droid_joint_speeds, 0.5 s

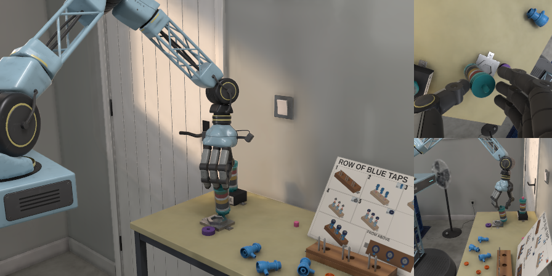R joints -31 51 -34 97 26 49 140, 718 55 867, -14 -12 -98, -88 -45 18, 47, tips 0 -36 176, 30 34 178, 0 34 178, -30 34 179. Torso joints 523. Camera -224 -1079 1387, 60 76 -25, 78 -62 -2

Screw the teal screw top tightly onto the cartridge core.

[0.04, -0.07, 0.05, 0.11, 0.07, -0.16, -0.09, 0.64, 0.000, -0.005, 0.000, 0.000, 0.005, 0.000, 0.000, 0.004, 0.000, 0.000, 0.004, 0.000, 0.000]
